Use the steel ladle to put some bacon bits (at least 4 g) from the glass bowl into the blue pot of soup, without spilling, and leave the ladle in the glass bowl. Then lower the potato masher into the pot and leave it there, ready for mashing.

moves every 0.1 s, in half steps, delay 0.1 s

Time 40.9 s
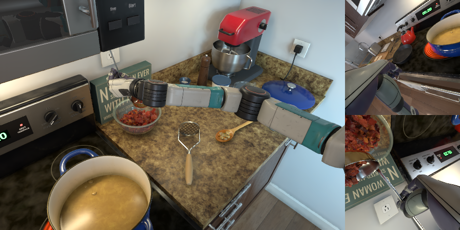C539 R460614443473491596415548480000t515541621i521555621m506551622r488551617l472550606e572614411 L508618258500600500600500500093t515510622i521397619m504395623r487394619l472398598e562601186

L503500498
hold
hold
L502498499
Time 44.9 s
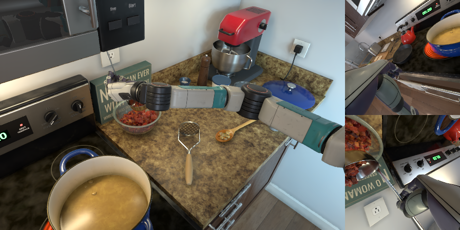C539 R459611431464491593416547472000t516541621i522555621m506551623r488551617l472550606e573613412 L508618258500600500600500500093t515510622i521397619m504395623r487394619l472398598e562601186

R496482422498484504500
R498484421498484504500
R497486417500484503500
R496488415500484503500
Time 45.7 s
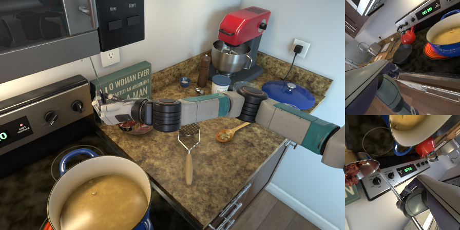C539 R457605392442491581424542450000t516541621i522555621m506551623r488551617l472550606e568613408 L508618258500600500600500500093t515510622i521397619m504395623r487394619l472398598e562601186

R496492412498484504500
R495492411495486504500
R494492412491488504500
R491494412488490507500
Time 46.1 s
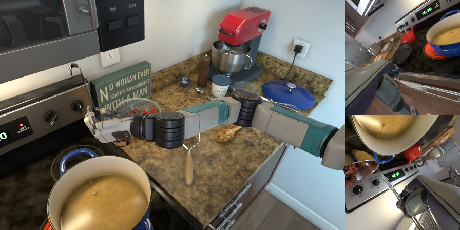C539 R456604375435491575428538442000t516541621i522555621m506551623r488551617l472550606e565614404 L508618258500600500600500500093t515510622i521397619m504395623r487394619l472398598e561601186

R488498411486492508500
R486500412483494508500
R487498417480496507500
R489500433476496505500
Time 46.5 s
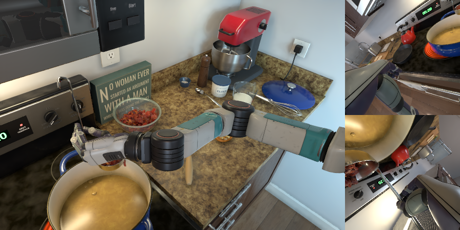C539 R453604356431497572429526434000t516541621i522555621m506551623r488551617l472550606e557617395 L508618258500600500600500500093t515510622i521397619m504395623r487394619l472398598e562601186

R492502453474498505500e484508472
R495504481470500503500e493506488 L501498504
R497504500467500500500t501528485i498478490m499488493
R498508514464500499500
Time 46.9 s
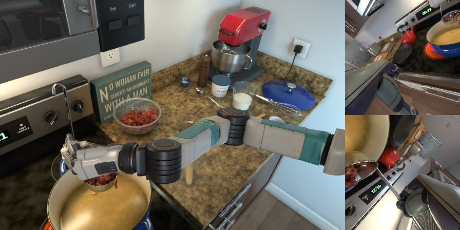C539 R451606348431510571429510430000t516541621i522555621m506551623r488551617l472550606e553619388 L508618258500600500600500500093t515510622i521397619m504395623r487394619l472398598e561601186

R499506521462500499500 L502498499
R501506524462500499500
R499508526463500498500t501529484m498487493
R499510526463502498500
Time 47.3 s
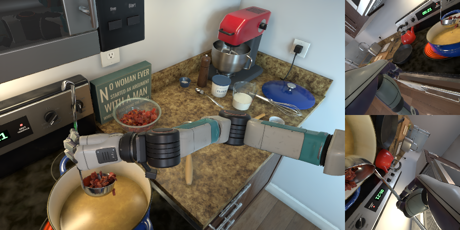C539 R450608352431530565429490430000t516540622i521554621m507551622r488551617l472550606e555622390 L508618258500600500600500500093t515510622i521397619m504395623r487394619l472398598e561601186

R498510527463502498500
R498510524463500498500m501489494
R498512524462502499500
R499514526462502499500
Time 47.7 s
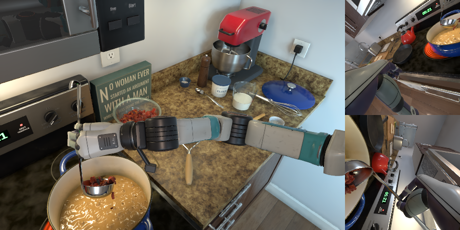C539 R450612357432549555428473436000t515540622i521554621m502551622r488551617l472550606e558625393 L508618258500600500600500500093t515510622i521397619m504395623r487394619l472398598e561601186

R500516523462502496500m503491495
R500518523462502496500
R500518523463502498500e518512514
R499518526463502498500m501487493
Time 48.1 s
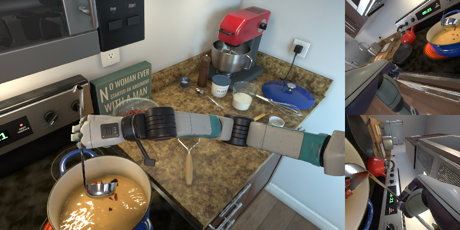C539 R449617361434564539427457447000t514540622i521553620m505552623r488552617l472550606e561629395 L508618258500600500600500500093t515510622i521397619m504395623r487394619l472398598e561601186

R499518526460502497500
R499522521460500497500
R499524518463500498500
R500526517462502496500i499481491m502488494r500498499
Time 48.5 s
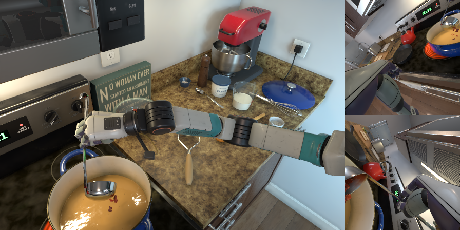C539 R449622366436575517425445464000t514540622i521552620m503552623r488552618l472550606e565634398 L508618258500600500600500500093t515510622i521397619m504395623r487394619l472398598e562601186

R499528516462502496500
R501530514462500496500
R500532513462500496500t504531483i499483492m498485491
R501526512462500496500
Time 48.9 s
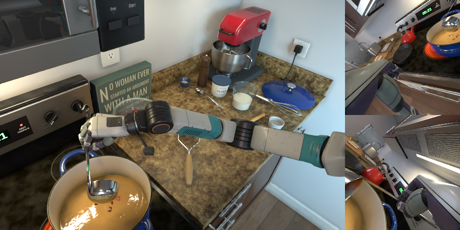C539 R449629368438579498423439479000t514539622i521551620m508552623r488553618l472551606e568637399 L508618258500600500600500500093t515510622i521397619m504395623r487394619l472398598e562601186

R500522510462500496500i499485493l501499500
R500516507462500496500m501488493
R500510507463500498500t506532482m502489494l500499500
R501506504468500497500m502490495
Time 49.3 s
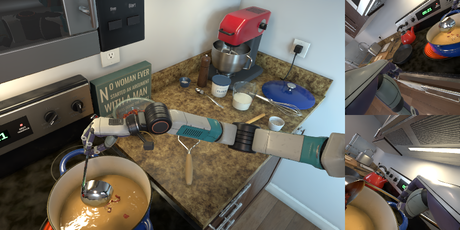C539 R449633369441577476422438496000t512539622i521551620m502551622r488552617l473550606e570641399 L508618258500600500600500500093t515510622i521397619m504395623r487394619l472398598e562601186

R501502504473500498500
R501500502482500499500
R501498502489500498500t508533482l499499500
hold
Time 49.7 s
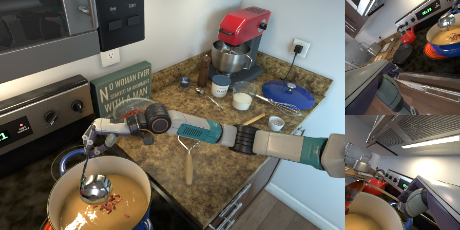C539 R448634370442572463421439507000t512539622i521551620m502551622r488552617l472550606e571643398 L508618258500600500600500500093t515510622i521397619m504395623r487394619l472398598e561601186

R502498499497500500500
hold
hold
hold
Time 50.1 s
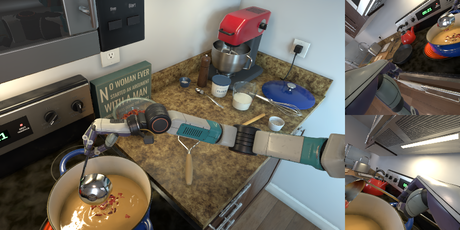C539 R449634370442572462421440508000t513539622i521551620m502551622r488552617l472550606e571643398 L508618258500600500600500500093t515510622i521397619m504395623r487394619l472398598e561601186

hold
Rt508533481i499486494l498500500
hold
R503496500
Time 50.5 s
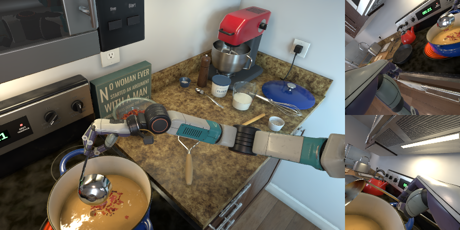C539 R449634369442572461421440508000t513539622i520551620m502551622r488552617l471550606e571643398 L509618258500600500600500500093t515510622i521397619m504395623r487394619l472398598e562601186

Rt509533481i500485493 L500500500
L498500501
R501498502
hold
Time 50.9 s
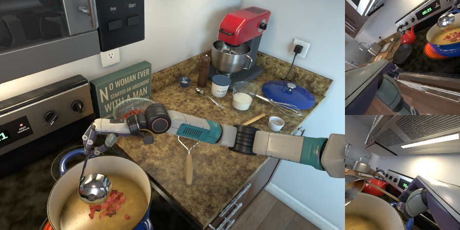C539 R449634370442572462421440508000t513539622i520551620m502551622r488552617l470550606e571643398 L508618258500600500600500500093t515510622i521397619m504395623r487394619l472398598e562601186

hold
hold
hold
hold
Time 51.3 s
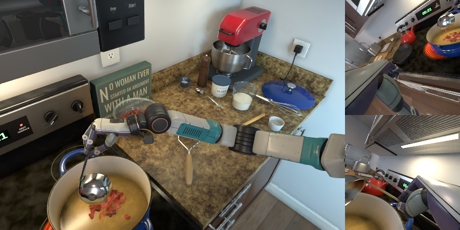C539 R448634370442572462421440508000t513539622i520551620m502551622r488552617l470550606e571643398 L508618258500600500600500500093t515510622i521397619m504395623r487394619l472398598e561601186

hold
R502492496503500498500
R501486494508498497500
R501474492516498495500t510533481i500486494l500499500
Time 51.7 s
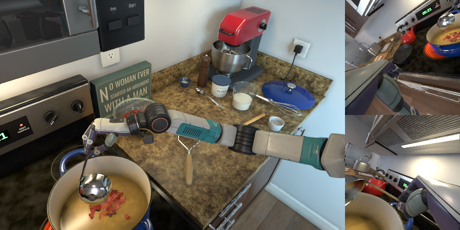C539 R448633369443573463420440507000t513539622i520551620m502551622r488552617l470550606e571643398 L508618258500600500600500500093t515510622i521397619m504395623r487394619l472398598e561601186

R501468492525496493500
R502456489530496493500
R500452487533496490500
R501450484534494489500
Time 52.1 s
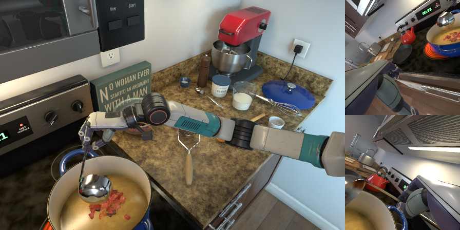C539 R449625368448583479417445491000t513539622i520551620m502551622r488552617l471550606e565634398 L508618258500600500600500500093t515510622i521397619m504395623r487394619l472398598e562601186

R500450483534494489500
R501450484536496491500t509534480l502500500
R501450484536496491500i500487494l501500500
R502454486536496491500
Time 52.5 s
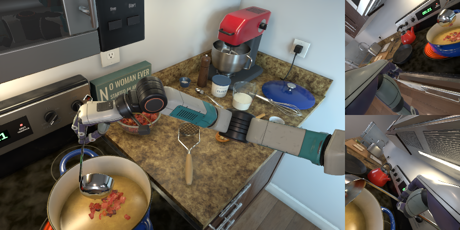C539 R449616365454589498414455476000t513539622i520551620m502551622r488551617l472550606e560626396 L508618258500600500600500500093t515510622i521397619m504395623r487394619l472398598e562601186

R502460486534498492500i500485494l501500500
R504466489535502493500t507534480i502481491m503489494r500501501
R507470492536504495500
R508476494535506496500i499484493m503490495l500499500
